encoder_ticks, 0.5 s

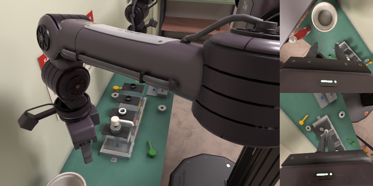R joints 114 23 -114 106 -71 17 107, 448 -73 967, 0 0 -100, -90 44 0, 8. L joints 124 59 -127 97 -81 15 -16, 483 363 994, 0 0 -100, 65 -76 0, 51. Torso joints 728. Base. Camera 285 657 1434, 16 -76 -63, -98 -21 0
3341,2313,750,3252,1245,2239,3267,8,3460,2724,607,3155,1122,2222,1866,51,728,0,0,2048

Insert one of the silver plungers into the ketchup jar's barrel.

3330,2069,770,3026,1256,2319,3211,0,3461,2724,607,3156,1122,2222,1867,51,728,0,0,2048
